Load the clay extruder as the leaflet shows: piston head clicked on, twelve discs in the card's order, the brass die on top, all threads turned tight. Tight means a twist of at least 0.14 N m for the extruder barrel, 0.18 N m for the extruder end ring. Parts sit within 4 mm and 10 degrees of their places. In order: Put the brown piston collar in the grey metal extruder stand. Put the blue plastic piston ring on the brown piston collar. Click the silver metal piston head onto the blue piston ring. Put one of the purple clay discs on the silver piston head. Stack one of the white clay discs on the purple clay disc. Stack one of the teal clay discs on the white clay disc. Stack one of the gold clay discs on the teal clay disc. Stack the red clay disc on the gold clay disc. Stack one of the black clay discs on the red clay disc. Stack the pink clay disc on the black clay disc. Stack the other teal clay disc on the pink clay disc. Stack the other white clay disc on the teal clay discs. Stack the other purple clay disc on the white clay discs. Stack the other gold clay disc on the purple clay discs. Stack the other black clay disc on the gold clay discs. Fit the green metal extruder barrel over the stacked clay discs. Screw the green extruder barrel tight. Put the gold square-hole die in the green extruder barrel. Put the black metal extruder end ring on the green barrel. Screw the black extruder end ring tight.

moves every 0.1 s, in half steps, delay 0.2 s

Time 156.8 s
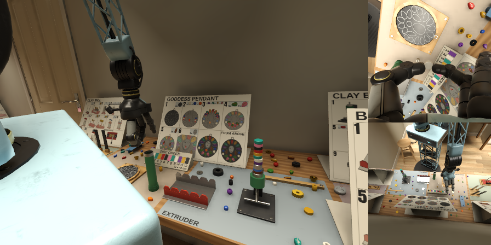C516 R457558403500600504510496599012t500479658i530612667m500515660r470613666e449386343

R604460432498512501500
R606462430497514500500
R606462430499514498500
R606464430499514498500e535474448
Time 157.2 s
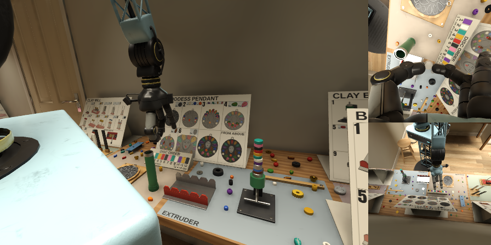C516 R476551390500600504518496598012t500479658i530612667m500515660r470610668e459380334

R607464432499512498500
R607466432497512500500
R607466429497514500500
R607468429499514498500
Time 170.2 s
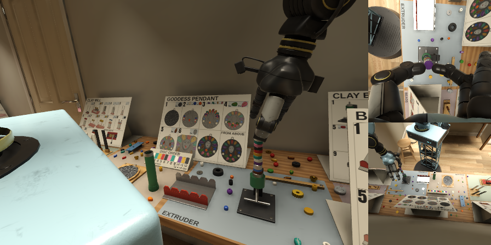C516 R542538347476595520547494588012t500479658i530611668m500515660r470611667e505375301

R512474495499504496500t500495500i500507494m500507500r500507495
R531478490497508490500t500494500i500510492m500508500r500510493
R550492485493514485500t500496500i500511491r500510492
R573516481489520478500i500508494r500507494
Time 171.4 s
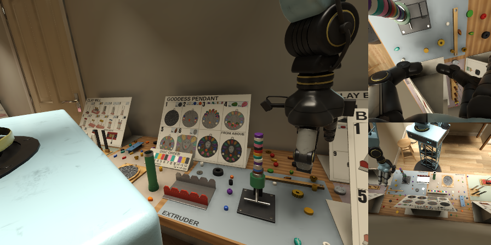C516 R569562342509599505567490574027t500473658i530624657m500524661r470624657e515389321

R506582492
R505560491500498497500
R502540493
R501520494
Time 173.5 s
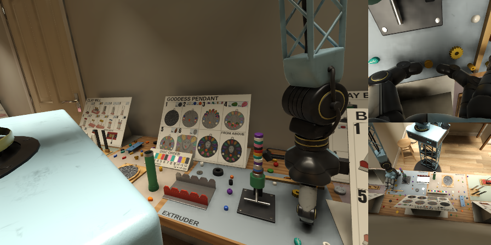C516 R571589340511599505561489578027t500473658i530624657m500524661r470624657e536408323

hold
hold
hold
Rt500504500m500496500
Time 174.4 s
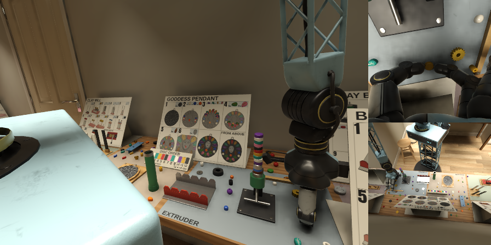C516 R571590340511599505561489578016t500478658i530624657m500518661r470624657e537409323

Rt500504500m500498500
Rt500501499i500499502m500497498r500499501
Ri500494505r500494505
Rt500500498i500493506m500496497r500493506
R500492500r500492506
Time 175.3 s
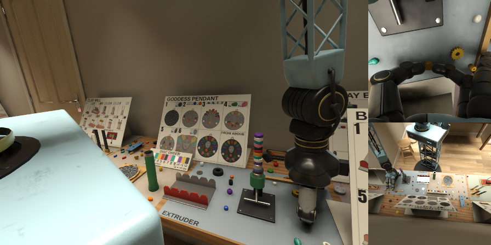C516 R571588340511599505562489578012t500479658i530614666m500514660r470615664e536407323

R496404508500498500500e420434494
R496394508498496501500e410432492
R492386509498494501500e405430486
R482382507498494501500e401430478
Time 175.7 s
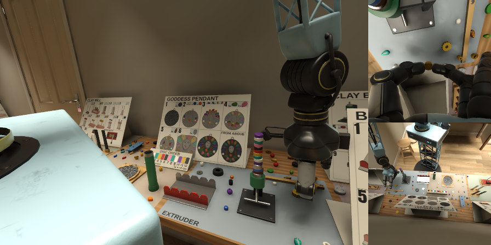C516 R570572342512599505562488577012t500479658i530615665m500514660r470611667e523395322

R468382503498492501500e398432468
R451390504497490503500e396436459
R434400508497488503500e398444455
R422418510495486504500
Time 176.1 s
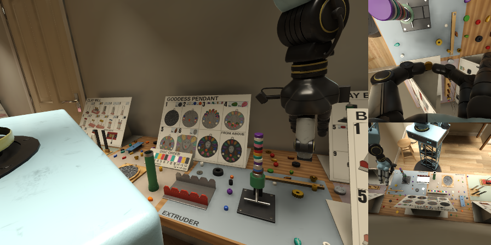C516 R567548343511599506559489580012t500479658i530617664m500515660r470611668e503380316

R421438514495484504500
R428464513495486504500
R439488514497488503500
R455510511497492503500
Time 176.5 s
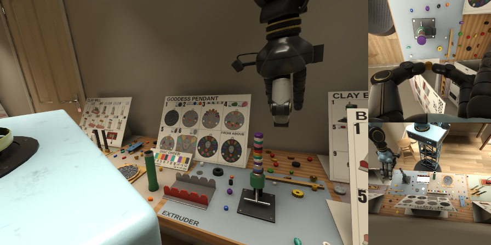C516 R550529345509599505549491587012t500479658i530617664m500515660r470611668e481368304

R475522508498494501500
R490522503
R496512501
hold
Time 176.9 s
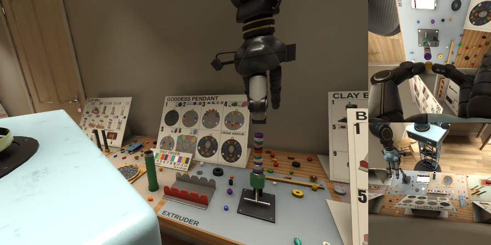C516 R542530347508600504545493589012t500479658i530617664m500515660r470611668e479368305

hold
hold
R500508500
R500516500
R500520500
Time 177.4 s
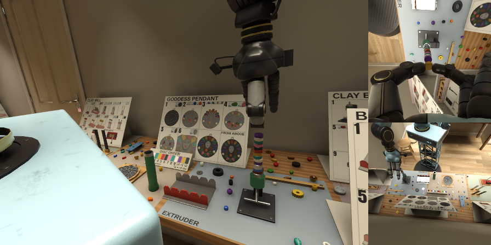C516 R541532347508600504544493589012t500479658i530617664m500515660r470611668e480369306

R498516501
R497512500
R500508500
R500506500
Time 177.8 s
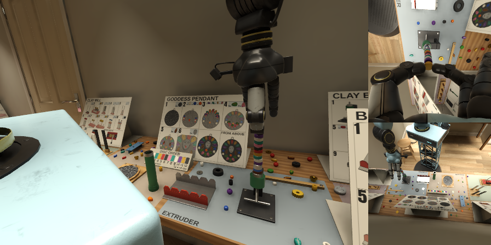C516 R541535347507600504545493589012t500479658i530617664m500515660r470611668e482370309

R500504500
hold
hold
hold
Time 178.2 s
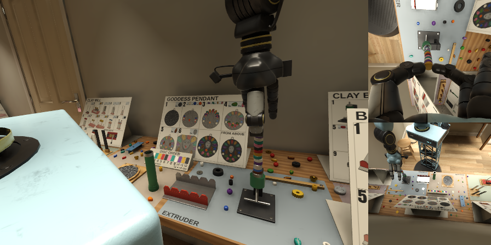C516 R541537348508600504544493589012t500479658i530617664m500515660r470611668e483371310

Rt500501500m500498499
R500498500t500500499m500499500
Rt500499500m500501500
R500496500
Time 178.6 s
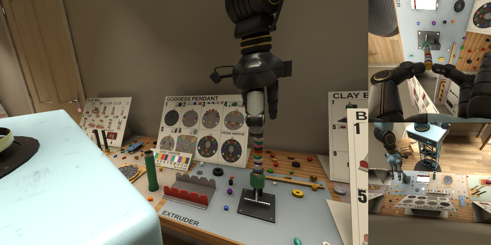C516 R541537348508600504544493589012t500479658i530617664m500515660r470611668e483371310

R496486501t500498500m500502500
R488476505t500496500i500504497m500507500r500507495
R465480514500502500500t500494500i500506495m500509500r500510493
R442490527500506503500t500496500i500506495r500511492
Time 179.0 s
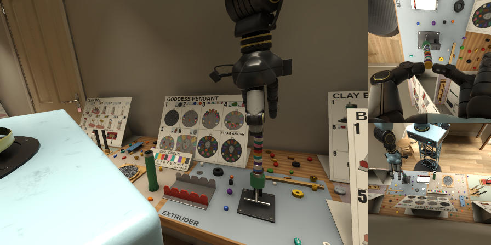C516 R541535348508600504545493589014t500478658i530617664m500516660r470611668e482370309

R415504539500508503500i500505495r500507494
R399514548500510503500r500504496
R387520555501510504500i500503497r500502498
R385524562503510503500r500505496
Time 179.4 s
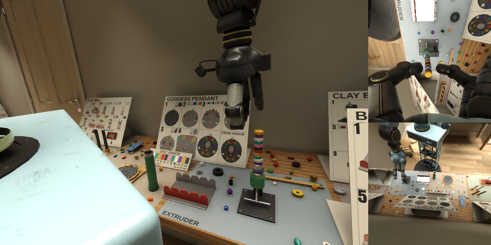C516 R530533353507600504548493588027t500474657i530622659m500524660r470623659e475368307

R385528565503510503500e451512541
R384528567501510504500e450516547
R387528571502512506500i500505496r500501499e452518548
R391530572504512505500e453522550
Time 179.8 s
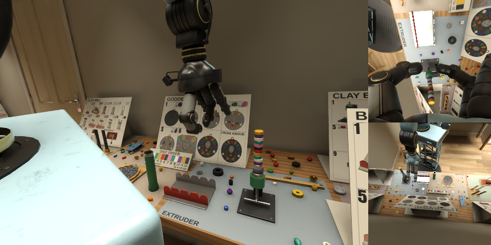C516 R506538365506600504554493584028t500473657i530621660m500524661r470624658e465370314

R394532575504510505500i500503498
R393532578504510505500
R397532580504510505500
R400532583503510503500
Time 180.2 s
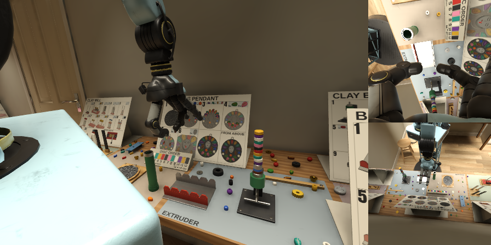C516 R483544380504600505561494579028t500473658i530625656m500524661r470625657e454375325

R403534586504510505500
R405536589504510505500
R409536591504512505500
R410536593505512503500e438554551
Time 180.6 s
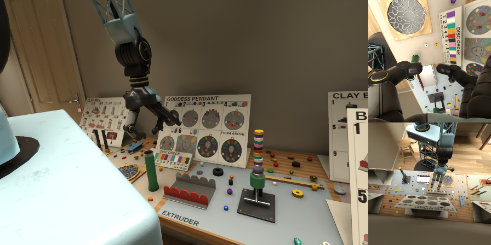C516 R459552399502600506568494573028t500473658i530624658m500524661r470625657e439385340

R412538594505510503500e437558550
R414538597505510503500
R418538599504510505500
R421538602503510503500
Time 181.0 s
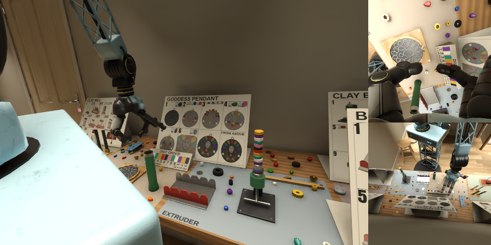C516 R443559416501600507574494568028t500473658i530624658m500524661r470625657e429394348

R425540604504510502500
R428544604505510503500
R437544599505510503500
R443544594505510503500
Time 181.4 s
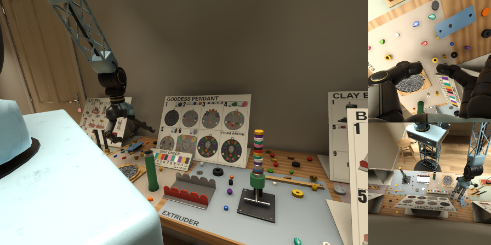C516 R425568437500600508579495562028t500473658i530624658m500524661r470625657e417409358

R453540578505508503500
R466538562504506502500
R480532542
R489528525
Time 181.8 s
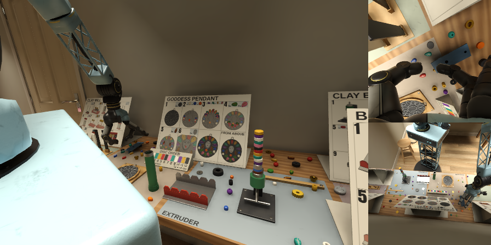C516 R412578458499600510583495555028t500473658i530624658m500524661r470625657e409430368

R498516510
hold
hold
hold
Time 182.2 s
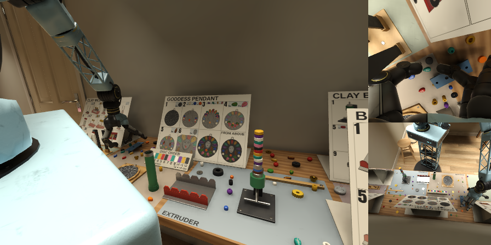C516 R409583463499599511583495555028t500473658i530624658m500524661r470625657e408435370

hold
hold
R503498500
hold
hold
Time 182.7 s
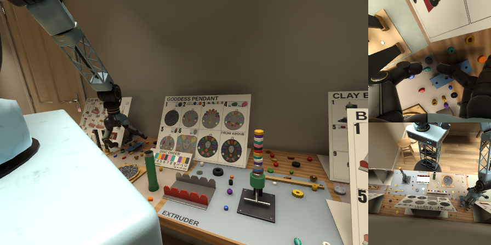C516 R409583462499599511583495555028t500473658i530624658m500524661r470625657e409434370

hold
R500500500500502500500
R500504500499504498500
R500508500496506498500
R500510500495506497500e480524501
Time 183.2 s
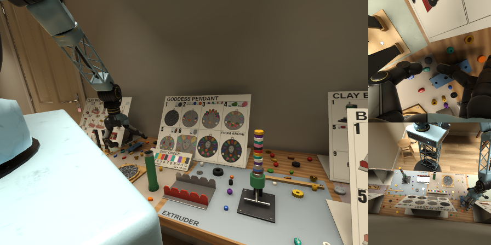C516 R410583463499599511584495554028t500473658i530624658m500524661r470625657e408435370

R501512502495506497500
R500512500
R502510499499502498500
R502510499
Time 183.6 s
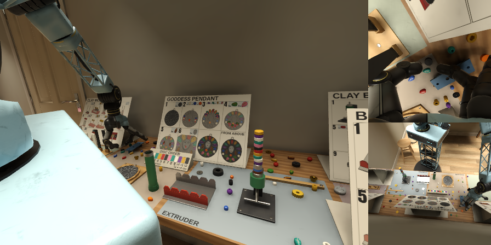C516 R410585463501600507586495551028t500473658i530624658m500524661r470625657e406438371

R500512500
R501512502
R501510502
R499510498
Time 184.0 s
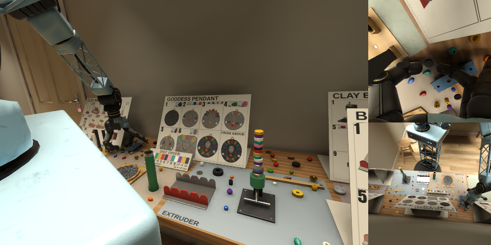C516 R410588463502600507586495550028t500473658i530624658m500524661r470625657e405441372

R500512497
R502508499
hold
hold
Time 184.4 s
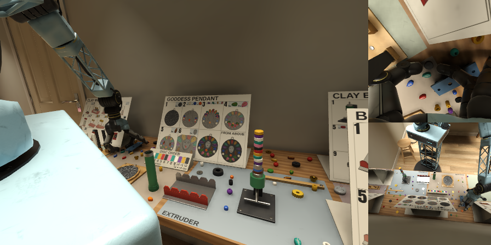C516 R410590463502600507586495550028t500473658i530624658m500524660r470625657e405442372

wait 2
Rt500503500m500497499
Rt500505500m500494499
Rm500495500
Rt500504500m500495500
Rt500503500m500495500
